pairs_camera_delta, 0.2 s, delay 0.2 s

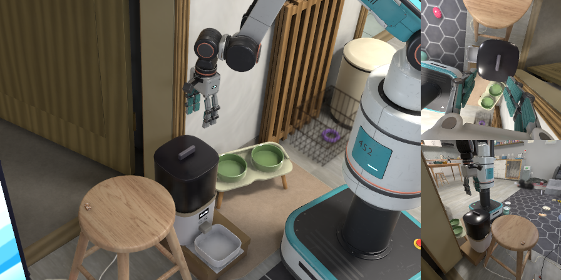R -29 -81 1876, -9 76 64, -64 -54 55, 70. Camera 1851, 6 -73 -68

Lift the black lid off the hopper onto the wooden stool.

position x=-34 y=+55 z=+59 rotation rx=-1.7 ry=-5.5 rz=-1.3 grip=-25
